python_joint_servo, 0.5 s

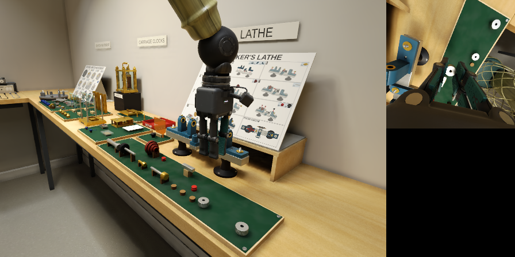R joints 138 -15 -13 107 -147 38 60, 721 -228 107, 0 -1 -100, -100 -4 0, 20. Torso joints 689. Base. Camera 312 -523 305, 72 63 -29, 67 -74 3
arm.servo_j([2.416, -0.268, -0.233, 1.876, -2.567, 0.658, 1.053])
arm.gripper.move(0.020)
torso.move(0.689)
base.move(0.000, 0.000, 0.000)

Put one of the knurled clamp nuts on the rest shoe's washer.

arm.servo_j([2.410, -0.267, -0.140, 1.665, -2.735, 0.793, 1.209])
arm.gripper.move(0.000)
